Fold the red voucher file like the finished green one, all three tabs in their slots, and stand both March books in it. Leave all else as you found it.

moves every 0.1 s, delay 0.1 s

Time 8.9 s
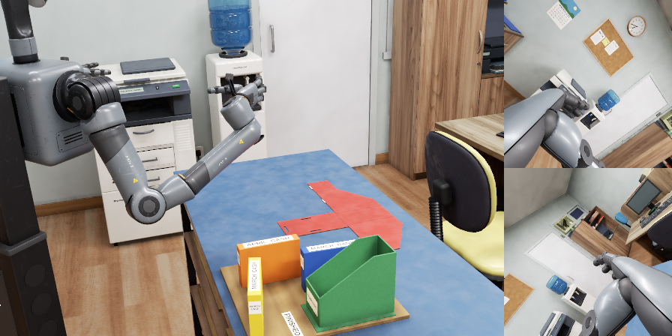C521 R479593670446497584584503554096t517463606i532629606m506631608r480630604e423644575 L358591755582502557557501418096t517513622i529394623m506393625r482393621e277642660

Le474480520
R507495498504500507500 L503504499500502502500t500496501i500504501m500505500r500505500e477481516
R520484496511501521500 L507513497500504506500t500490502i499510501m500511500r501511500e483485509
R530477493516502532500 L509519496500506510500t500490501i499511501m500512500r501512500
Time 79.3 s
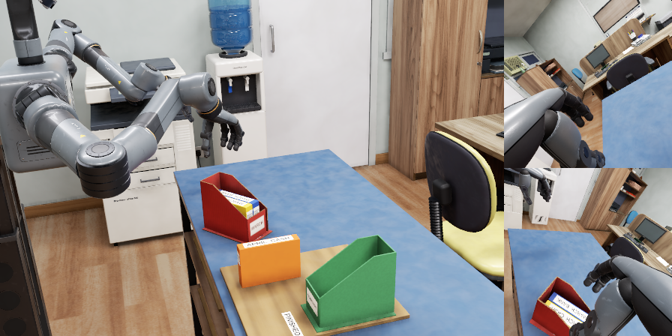C521 R469619606486599510560500580062t517507623i527586625m506586625r484586621e423591502 L448622712530594517419535452051t517487624i527419625m506419625r484419621e338557733

hold
hold
hold
hold
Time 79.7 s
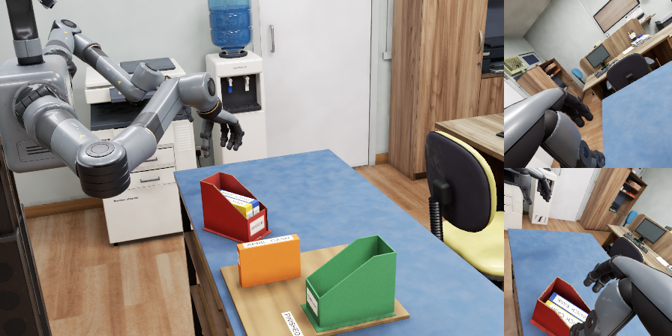C521 R469619606486599510560500580062t517507623i527586625m506586625r484586621e423591502 L448622712530594517419535452051t517487624i527419625m506419625r484419621e338557733

hold
hold
hold
hold
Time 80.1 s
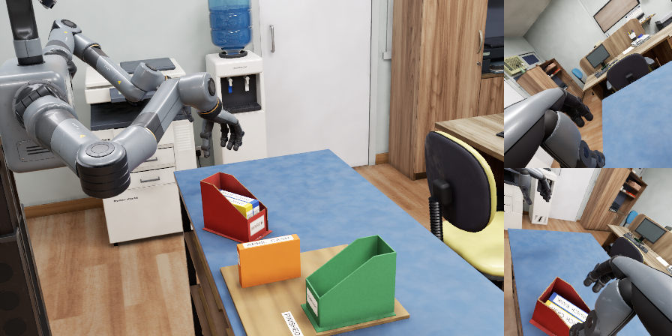C521 R469619606486599510560500580062t517507623i527586625m506586625r484586621e423591502 L448622712530594517419535452051t517487624i527419625m506419625r484419621e338557733

done
